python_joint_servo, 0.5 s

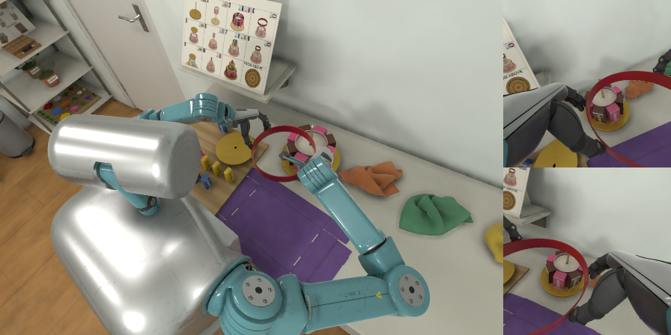R joints 65 41 -60 127 44 -82 86, 464 -78 258, 0 42 -91, 100 -6 -2, 74, tips 11 3 124, 19 93 125, 4 91 125. L joints 53 42 -45 130 43 -87 78, 461 118 258, 1 -42 -91, -100 -9 2, 74, tips 11 -3 124, 19 -92 125, 4 -92 125. Torso joints 336. Base. Camera 47 -336 990, 35 45 -83, 66 -74 -12
right.servo_j([1.136, 0.716, -1.050, 2.221, 0.766, -1.424, 1.502])
right.gripper.move(0.074)
right.move_thumb(0.011, 0.003, 0.124)
right.move_index(0.019, 0.093, 0.125)
right.move_middle(0.004, 0.091, 0.125)
left.servo_j([0.922, 0.740, -0.784, 2.268, 0.759, -1.511, 1.358])
left.gripper.move(0.074)
left.move_thumb(0.011, -0.003, 0.124)
left.move_index(0.019, -0.092, 0.125)
left.move_middle(0.004, -0.092, 0.125)
torso.move(0.336)
base.move(0.000, 0.000, 0.000)

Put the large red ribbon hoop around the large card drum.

right.servo_j([1.136, 0.710, -1.052, 2.221, 0.765, -1.422, 1.502])
right.gripper.move(0.073)
right.move_thumb(0.015, 0.003, 0.124)
right.move_index(0.021, 0.091, 0.125)
right.move_middle(0.004, 0.092, 0.125)
left.servo_j([0.922, 0.736, -0.786, 2.269, 0.760, -1.507, 1.358])
left.gripper.move(0.073)
left.move_thumb(0.015, -0.003, 0.124)
left.move_index(0.021, -0.091, 0.126)
